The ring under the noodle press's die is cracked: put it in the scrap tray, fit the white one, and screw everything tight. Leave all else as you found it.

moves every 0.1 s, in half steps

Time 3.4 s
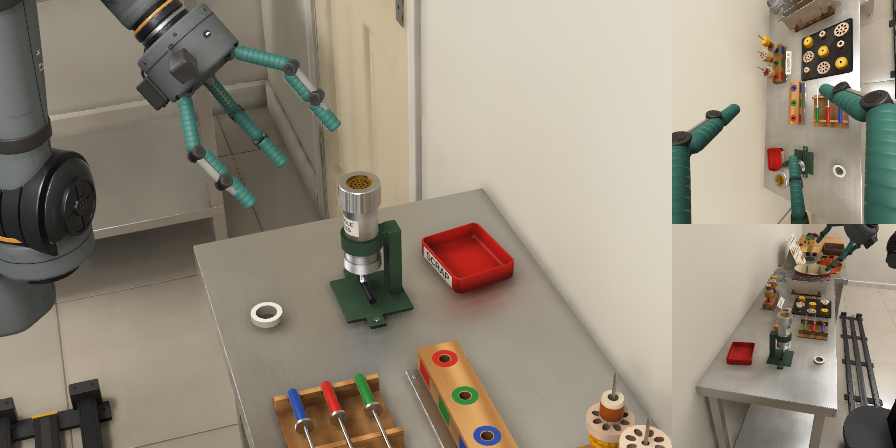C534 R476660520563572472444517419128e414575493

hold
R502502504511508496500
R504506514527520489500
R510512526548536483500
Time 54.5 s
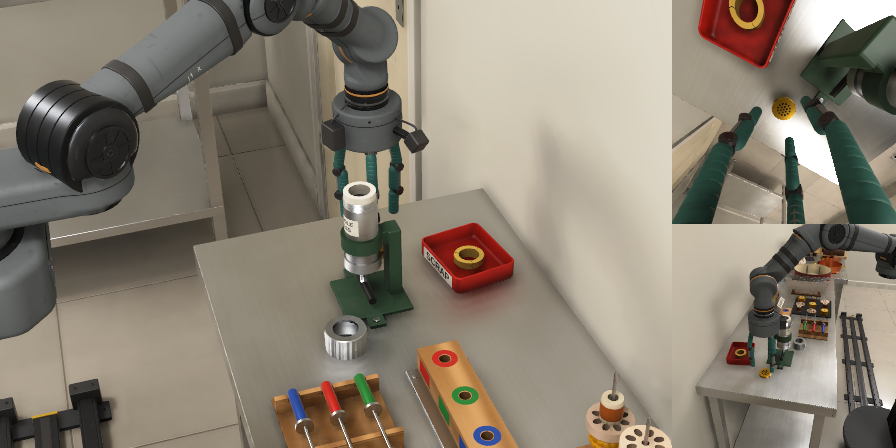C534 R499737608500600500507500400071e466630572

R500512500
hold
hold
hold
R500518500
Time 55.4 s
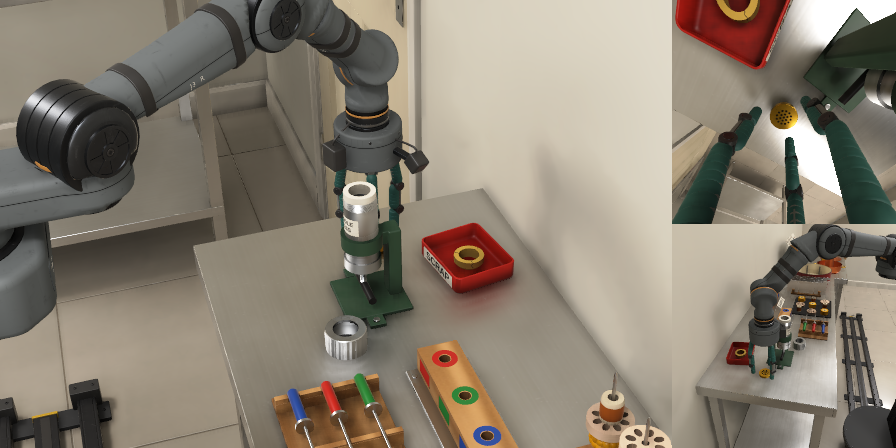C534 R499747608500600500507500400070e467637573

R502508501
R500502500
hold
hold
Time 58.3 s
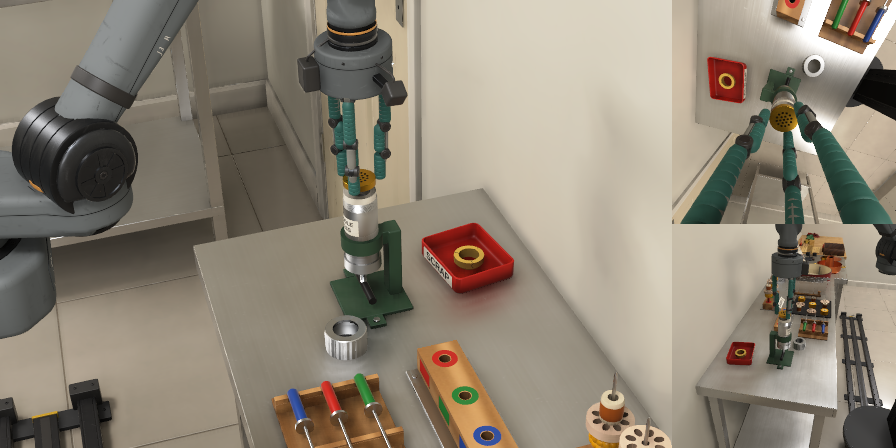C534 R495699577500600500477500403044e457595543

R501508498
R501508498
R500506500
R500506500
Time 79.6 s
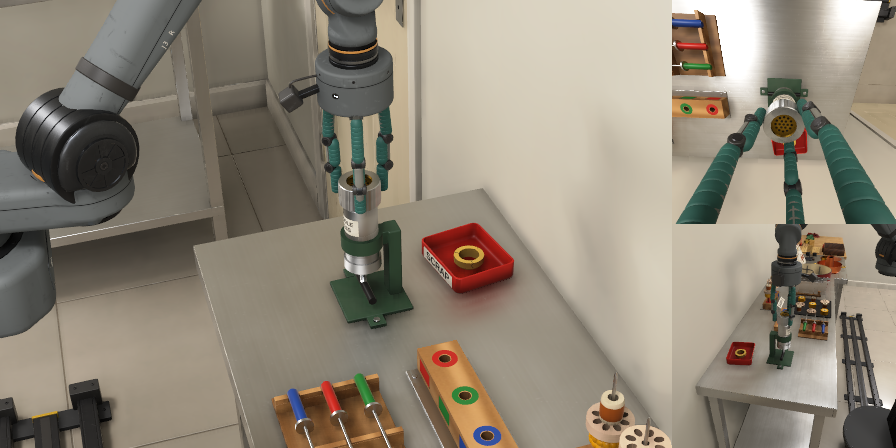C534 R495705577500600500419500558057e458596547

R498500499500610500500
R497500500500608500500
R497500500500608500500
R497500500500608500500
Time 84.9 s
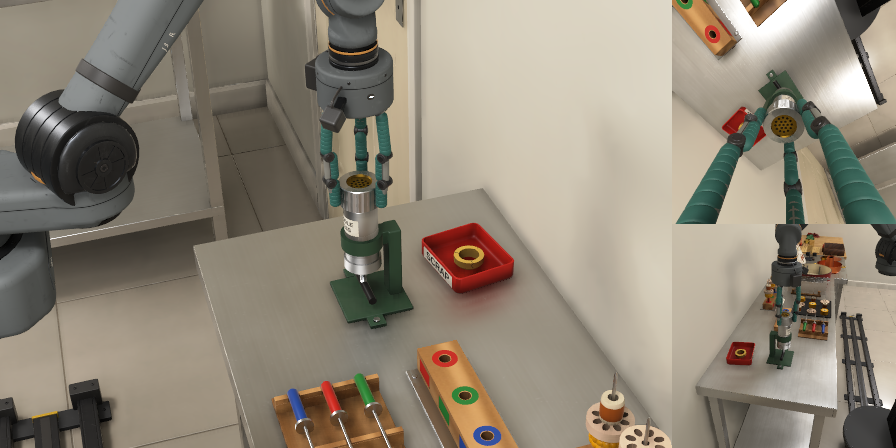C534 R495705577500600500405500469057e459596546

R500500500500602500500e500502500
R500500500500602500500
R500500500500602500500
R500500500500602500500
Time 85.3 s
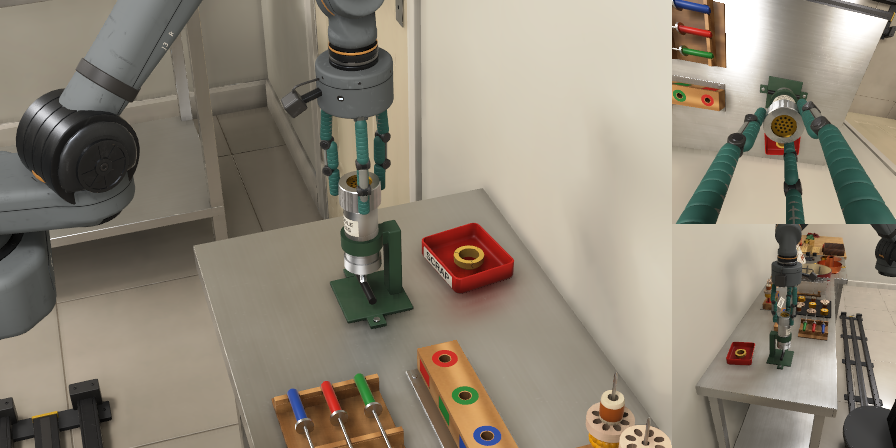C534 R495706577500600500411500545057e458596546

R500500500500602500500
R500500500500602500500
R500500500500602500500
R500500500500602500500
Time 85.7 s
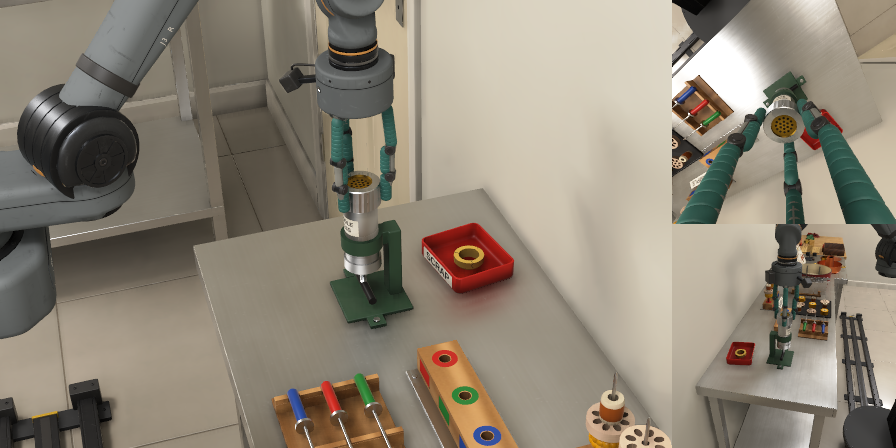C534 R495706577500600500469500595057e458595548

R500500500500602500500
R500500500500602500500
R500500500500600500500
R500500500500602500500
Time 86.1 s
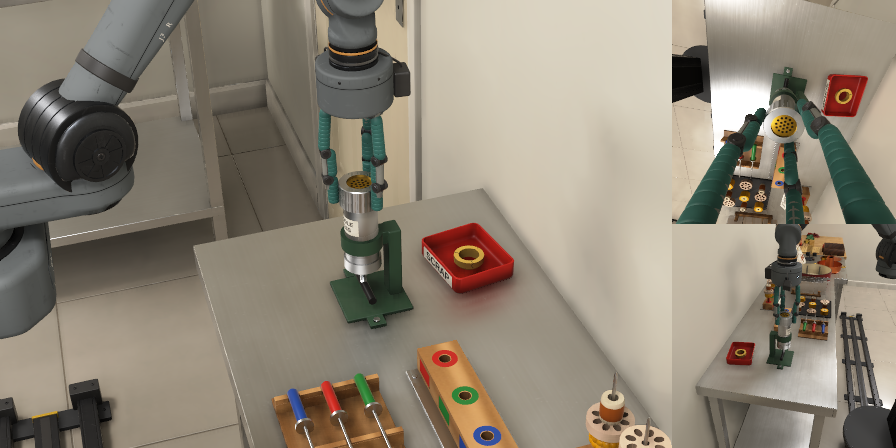C534 R495706577500600500544500590057e458595549

R500500500500604500500
R500500500500602500500
R500500500500602500500
R500500500500596500500
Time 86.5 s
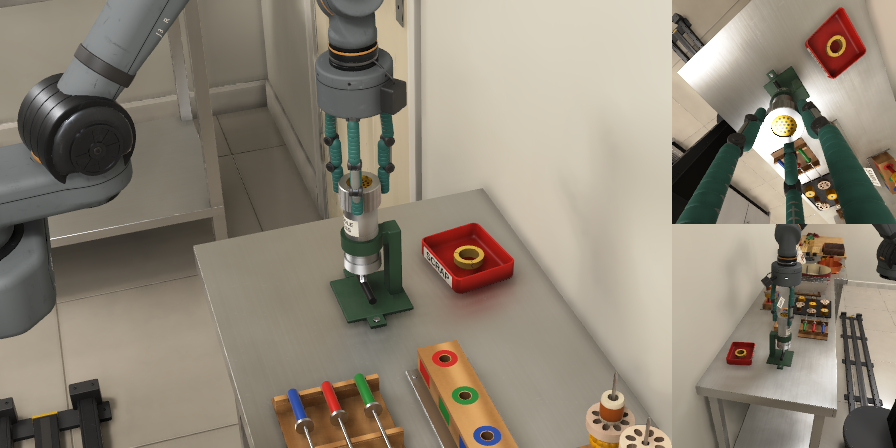C534 R495706577500600500595500532057e457594551

R499500502500558500500
hold
hold
hold
hold
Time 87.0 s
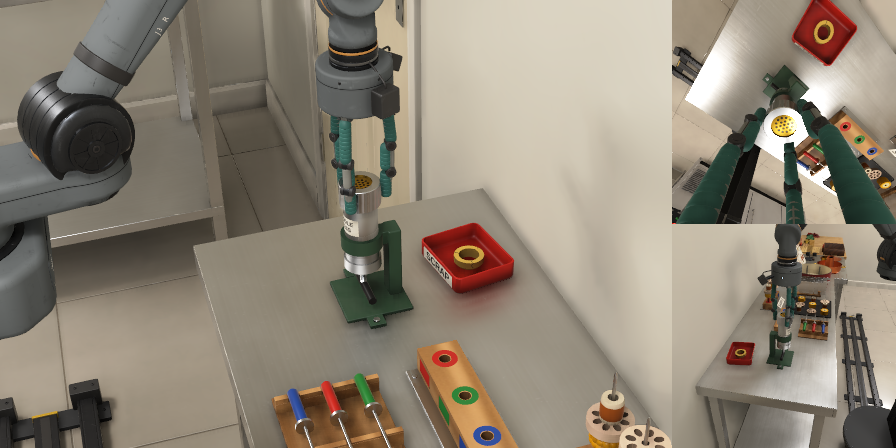C534 R495706577500600500599500516057e457594551

R498500499500536500500
R498500499500574500500
R497500500500586500500
R499500502500580500500
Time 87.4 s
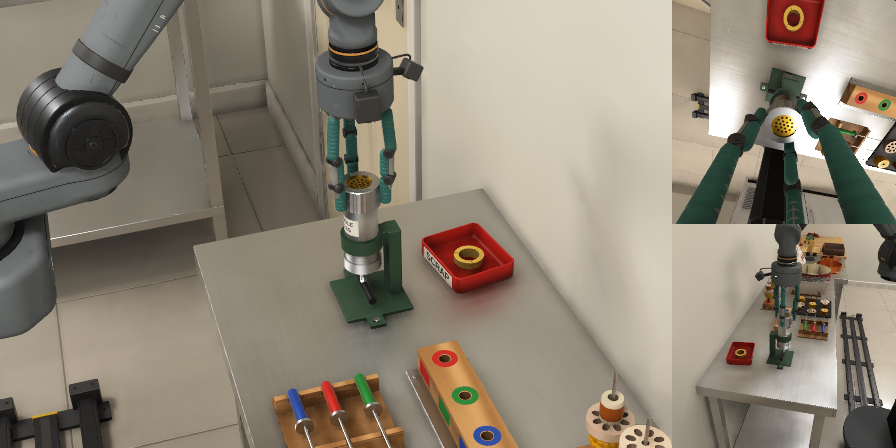C534 R495706577500600500596500472057e457594552

R499500502500550500500
hold
R500500500500500500500
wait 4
R500500500500502500500
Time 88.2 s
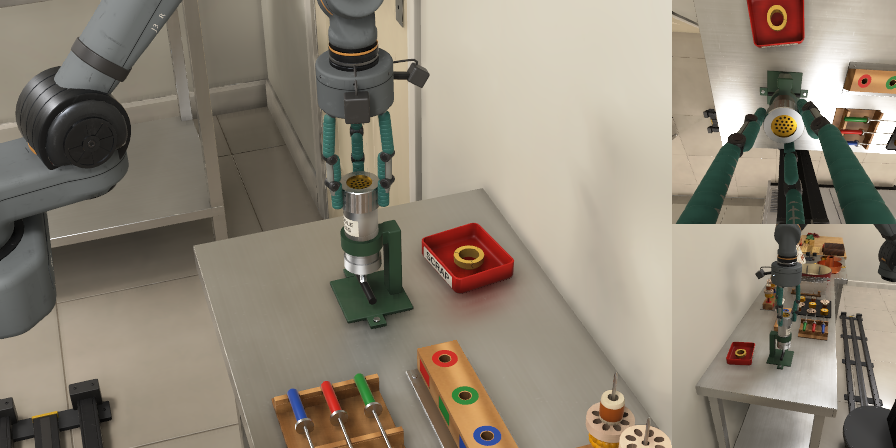C534 R495706577500600500588500453057e456594553

R500500500500524500500
R500500500500548500500
R499500502500552500500
R499500502500546500500
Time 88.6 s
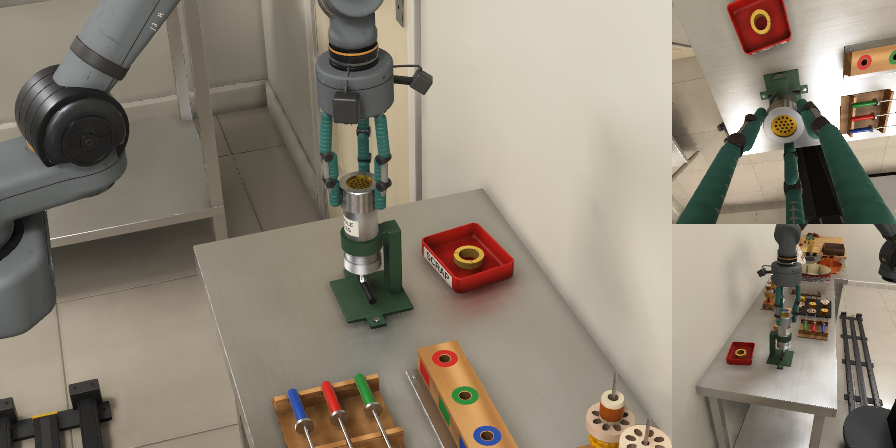C534 R495706577500600500573500431057e456594554

R499500502500530500500
hold
hold
R500500500500506500521
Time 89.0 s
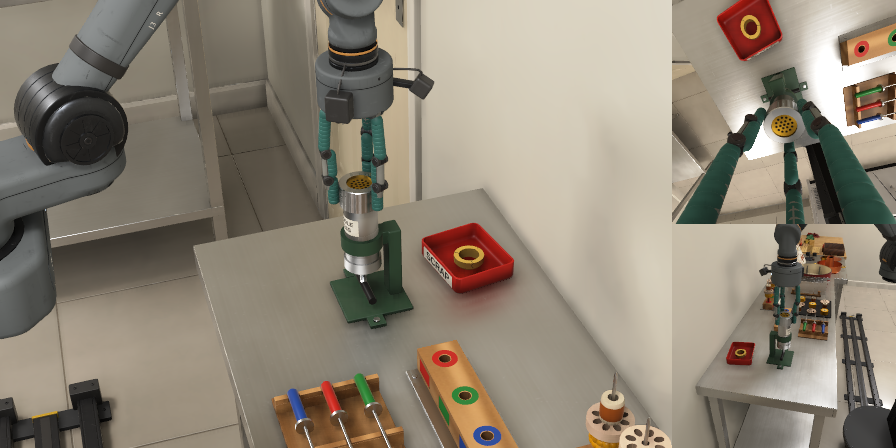C534 R495706577500600500565500424057e456594554

hold
hold
hold
hold
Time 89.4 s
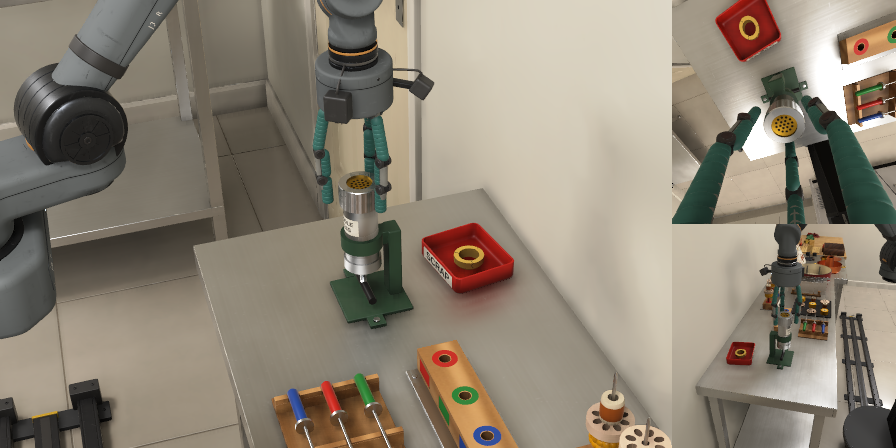C534 R495706577500600500563500423073e456594554

hold
R500498500500500500522
R500484500
R500466500
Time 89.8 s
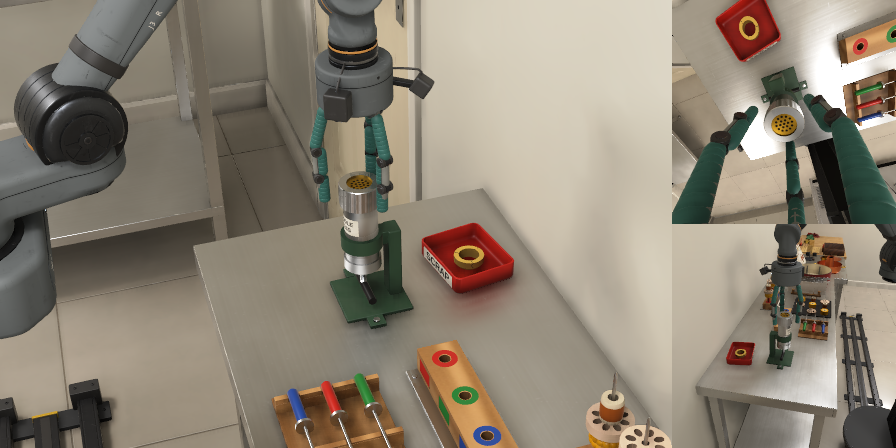C534 R495704577500600500563500422085e455593554

R502444501502496494500
R504428501507492488500
R507426504513486475500
R513434506516480462500
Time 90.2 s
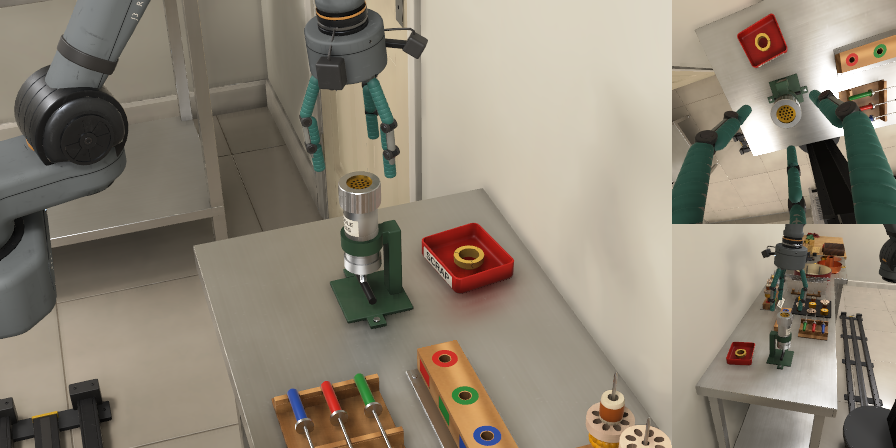C534 R496692577507600504566498425100e445585548

R515442510517478454500
R514450511517478454500
R515456510514480457500
R515460507512482461500e444486480
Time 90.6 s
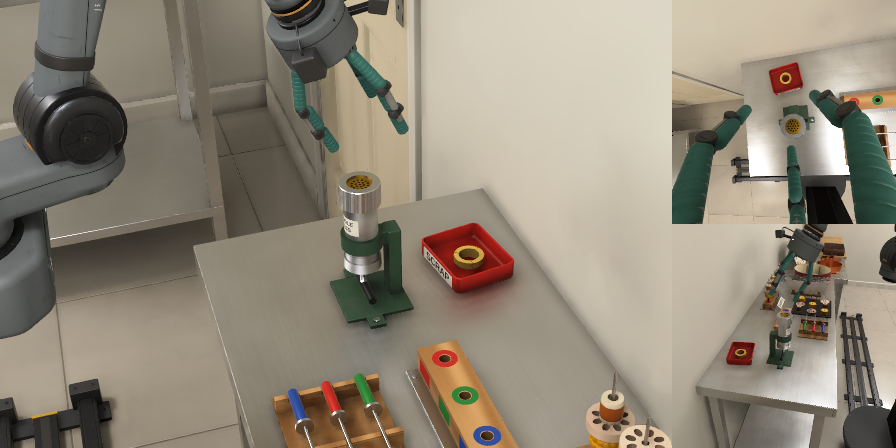C534 R499679579541588522575481437100e428577539

R512466507510486466500e456492487
R509472505507490472500
R509480502504492480500
R507488501503496487500
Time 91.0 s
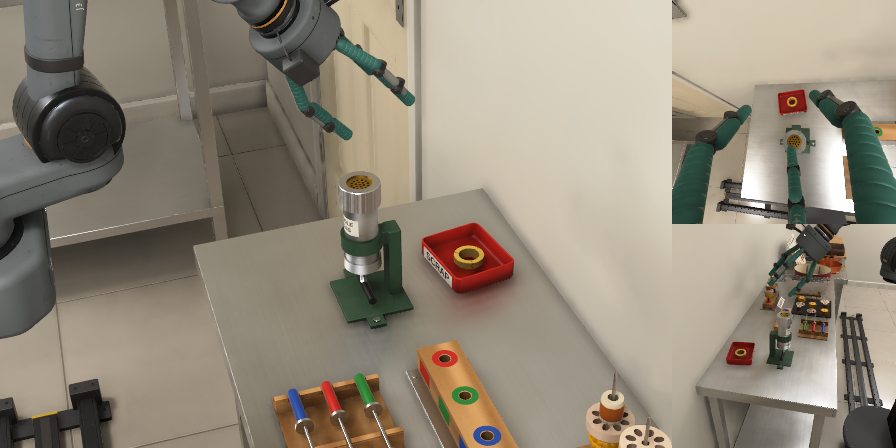C534 R501673580556577531575469442100e421576536

hold
R499498502
hold
hold
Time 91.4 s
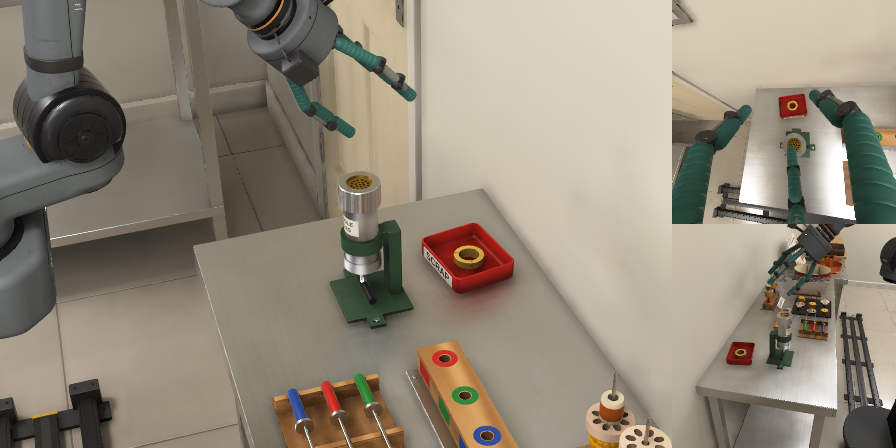C534 R502671580559574532574467442100e421576535

hold
hold
hold
hold
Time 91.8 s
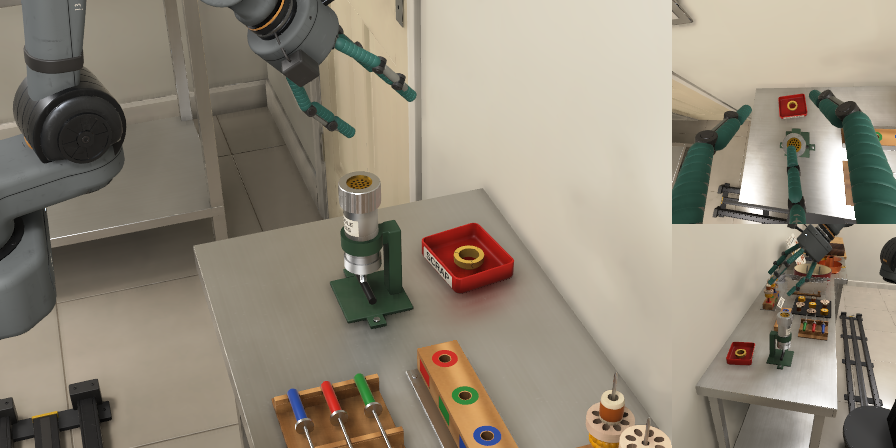C534 R502671580559574532574467442100e421576535

hold
hold
hold
hold
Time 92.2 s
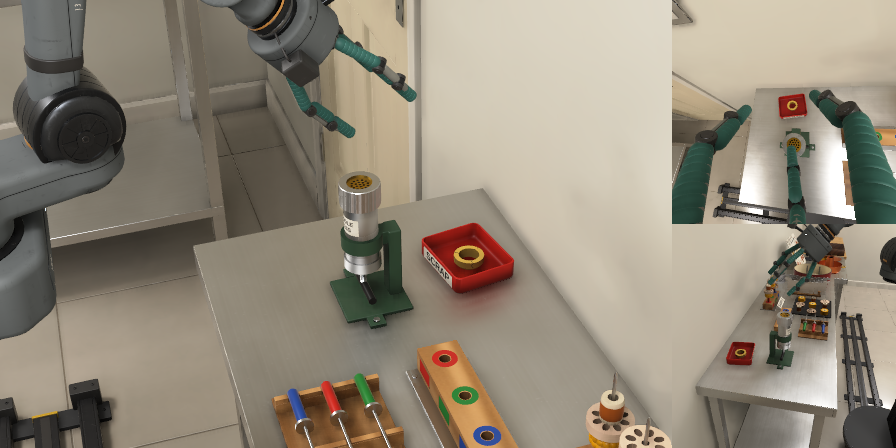C534 R502671580559574532574467442100e421576535

done
